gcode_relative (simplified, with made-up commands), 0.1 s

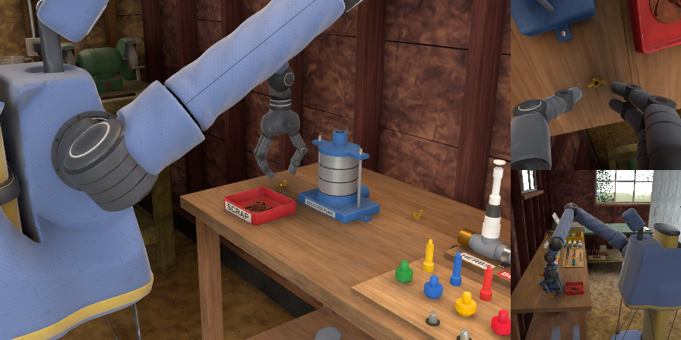R 681 86 56, 0 1 -100, -95 32 0, 46, tips 0 -35 176, 15 34 178, -15 34 178. Base. Camera -263 -1198 594, 53 79 -32, 83 -56 -2

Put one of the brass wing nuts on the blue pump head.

G91 G1 X0.2 Y0.2 Z-7.8 A0.0 B0.0 C0.0 S46.6
